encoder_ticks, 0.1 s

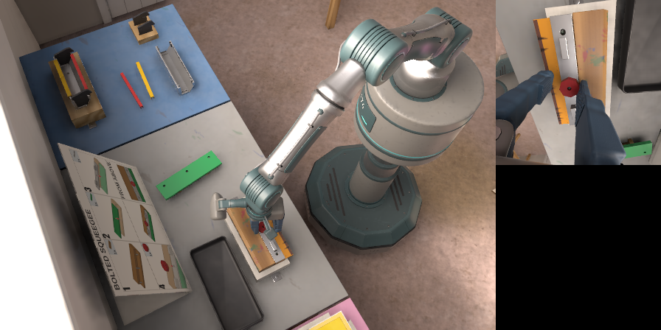R joints -36 54 78 0 48 128, 570 385 909, 0 0 -100, 100 -4 0, 42. Torso joints 244. Base. Camera 665 822 2111, -7 -46 -88, -99 12 1
1644,2659,2931,2048,2596,3501,42,244,0,0,2048

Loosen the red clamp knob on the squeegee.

1644,2660,2928,2049,2600,3500,3,244,0,0,2048
